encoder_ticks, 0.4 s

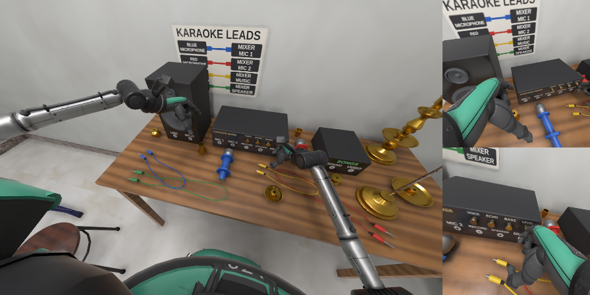R joints 16 15 -21 97 15 -59 45, 546 -97 70, 10 43 -90, 97 -22 0, 35, tips 15 12 112, 15 80 113, 6 44 74, -10 41 66, -21 39 60. L joints 68 78 -72 115 75 -39 56, 503 226 247, 5 -52 -85, -100 -8 -1, 72, tips 15 12 123, 15 -105 124, 6 -44 75, -10 -40 66, -21 -39 59. Torso joints 317. Base. Head 14 45. Camera 102 20 592, 65 17 -74, 24 -97 -1
2235,2217,1812,3148,2220,1372,2558,35,15,12,112,15,80,113,6,44,74,-10,41,66,-21,39,60,2824,2939,1226,3359,2902,1604,2681,72,15,12,123,15,-105,124,6,-44,75,-10,-40,66,-21,-39,59,317,0,0,2048,2207,2560

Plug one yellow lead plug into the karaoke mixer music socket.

2236,2207,1805,3111,2212,1404,2555,37,15,12,112,15,83,113,6,44,74,-10,41,66,-21,40,60,2824,2938,1227,3357,2903,1604,2680,72,15,12,123,15,-106,124,6,-44,75,-10,-41,66,-21,-39,60,317,0,0,2048,2207,2560
